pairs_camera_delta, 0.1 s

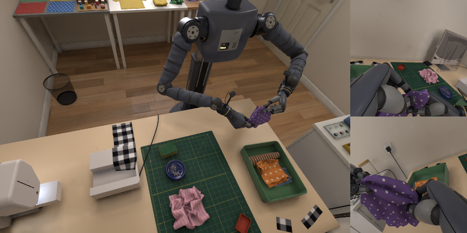R 419 26 955, 87 13 47, 22 77 -60, 0, tips 17 58 120, 15 72 125, 6 45 63, -10 43 56, -22 42 51. L 460 -34 892, -87 43 24, -16 -72 68, 0, tips 13 -40 124, 16 -54 126, 6 -45 62, -10 -43 56, -22 -42 51. Base. Camera 1677, 8 -58 -81

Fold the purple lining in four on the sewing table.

R: position x=-9 y=-2 z=-3 rotation rx=-1.1 ry=-3.9 rz=+2.1 thumb thumb_x=+0 thumb_y=+8 thumb_z=-4 index index_x=+2 index_y=-16 index_z=-4 middle middle_x=+0 middle_y=+0 middle_z=-1 ring ring_x=+0 ring_y=+0 ring_z=+0 little little_x=+0 little_y=+0 little_z=+0 | L: position x=+0 y=+0 z=+0 thumb thumb_x=+3 thumb_y=-10 thumb_z=-3 index index_x=+3 index_y=+14 index_z=-5 middle middle_x=+0 middle_y=+0 middle_z=+0 ring ring_x=+0 ring_y=+0 ring_z=+0 little little_x=+1 little_y=+1 little_z=+1 | base forward=+0 left=+0 turn_left=+0.0
